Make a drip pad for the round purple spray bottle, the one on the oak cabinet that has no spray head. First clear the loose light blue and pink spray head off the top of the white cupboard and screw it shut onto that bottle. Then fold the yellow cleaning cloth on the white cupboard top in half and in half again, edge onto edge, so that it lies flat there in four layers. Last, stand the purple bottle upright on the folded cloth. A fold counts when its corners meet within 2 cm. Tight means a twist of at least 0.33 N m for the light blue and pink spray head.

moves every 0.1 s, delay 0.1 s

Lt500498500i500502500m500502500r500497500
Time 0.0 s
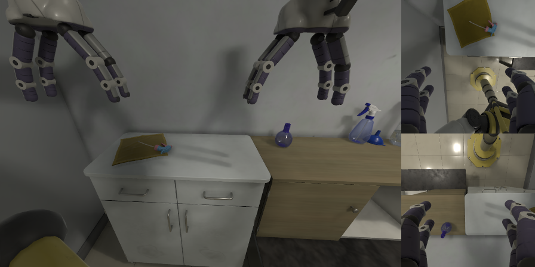C527 R565523359500600500400500505202t529383735i529616735m471616735r471384735e595467249 L410520358500600500600500495202t530617735i529383735m471383735r471617735e330473280

Lt500504497i500501499m500503500
Lt500504498i500501500m500514505r500486505
Lt500501499i500503500m500514504r500486504
Li500504500m500514504r500486504
Lm500515503r500485503
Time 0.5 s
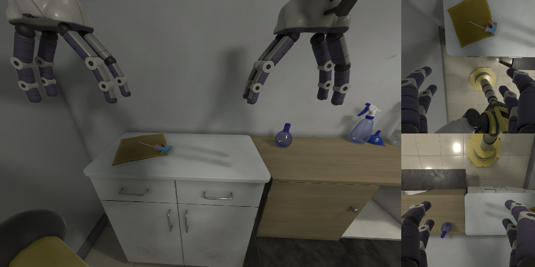C527 R565523359500600500400500505202t529383735i529616735m471616735r471384735e595467249 L411520358500600500600500495202t530619733i529386734m471395738r471605738e330473280

Lt500498500i500504500m500515503r500485503
Lt500497501i500505501m500515503r500485503
Lt500496501i500506501m500515502r500485502
Lt500495501i500506501m500515502r500485502
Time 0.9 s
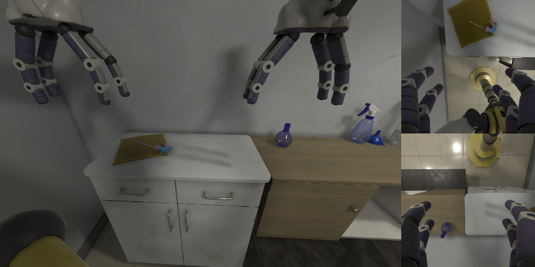C527 R565523359500600500400500505202t529383735i529616735m471616735r471384735e595467249 L410520358500600500600500495198t530616733i529392735m471413742r471587742e330473280

Lt500495500i500505500m500515501r500485501
Lt500495501i500504500m500515501r500485501
Lt500493501i500504500m500515500r500485500
Rt500501500i500499500m500499500r500501500 Lt500491501i500505500m500515500r500485500
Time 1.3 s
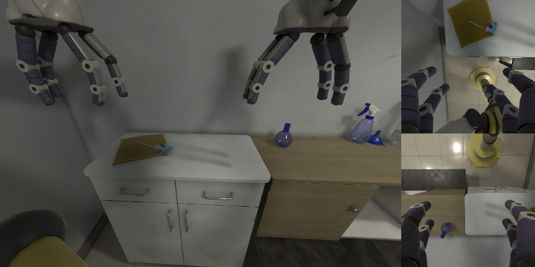C527 R564523359500600500400500505202t529383735i529616735m471616735r471384735e595467249 L410520358500600500600500495185t530609734i529399735m471432744r471568744e330473280

R502502501501498500500t500512500i500488500m500488500r500512500 L501502502500502500500t500491500i500505500m500513499r500487499
R505504503503494501500 L503505504500504500500t500490500i500505500m500510499r500490499
R509508505505487501500t500510499i500489499m500489499r500510499 L506508507500507500500t500489500i500505500m500507499r500494499
R513510505507480501500t500506499i500490499m500490499r500510499 L508510509500510500500t500491499i500505499m500505498r500495498
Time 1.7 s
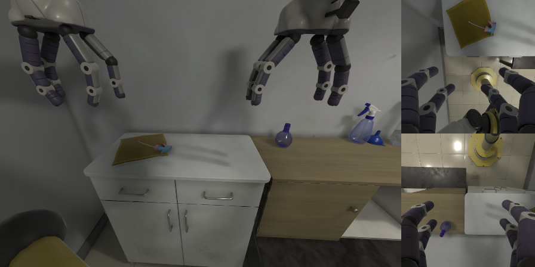C527 R565524360500600502400500500186t529394735i529606735m471606735r471394735e597467248 L411521359500600500600500492167t530597735i529404735m471448743r471551743e330474281

R516513507509472501500t500505500i500489500m500489500r500511500 L508512511500513501500t500496499i500504499m500504498r500496498
R520516509512464500500t500506500i500488500m500488500r500512500 L509513513500516501500i500504499m500504498r500496498
R523519511514459498500t500508500i500488500m500488500r500512500e553508479 L513516516500519500500t500501500m500504498r500496498
R525520511516458496500t500508500i500488500m500488500r500512500 L515520519499520500500m500505498r500495498
